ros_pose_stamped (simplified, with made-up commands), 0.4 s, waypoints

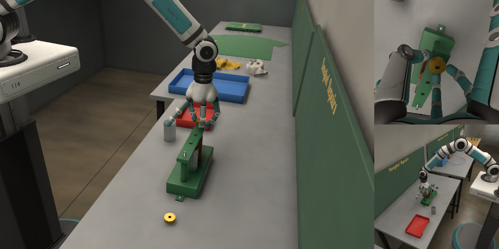R 593 281 155, -1 0 -100, 90 -44 -1, 37, tips 0 -26 146, 109 -35 133, 15 22 147, -16 21 146, -109 -35 133. Base. Camera 909 -592 676, -33 80 -50, 92 40 3
pose: {position: {x: 0.5932, y: 0.2809, z: 0.1548}, orientation: {x: -0.850, y: -0.527, z: 0.003, w: 0.001}}
gripper: {position: 0.0370}
thumb: {thumb_x: 0.0000, thumb_y: -0.0261, thumb_z: 0.1462}
index: {index_x: 0.1089, index_y: -0.0352, index_z: 0.1327}
middle: {middle_x: 0.0153, middle_y: 0.0219, middle_z: 0.1465}
ring: {ring_x: -0.0160, ring_y: 0.0214, ring_z: 0.1465}
little: {little_x: -0.1088, little_y: -0.0354, little_z: 0.1327}
base: {forward: 0.0000, left: 0.0000, turn_left: 0.000}

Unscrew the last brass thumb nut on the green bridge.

pose: {position: {x: 0.5934, y: 0.2809, z: 0.1549}, orientation: {x: -0.992, y: -0.126, z: 0.001, w: -0.001}}
gripper: {position: 0.0372}
thumb: {thumb_x: 0.0000, thumb_y: -0.0268, thumb_z: 0.1462}
index: {index_x: 0.1121, index_y: -0.0366, index_z: 0.1299}
middle: {middle_x: 0.0151, middle_y: 0.0217, middle_z: 0.1465}
ring: {ring_x: -0.0160, ring_y: 0.0214, ring_z: 0.1473}
little: {little_x: -0.1132, little_y: -0.0368, little_z: 0.1287}
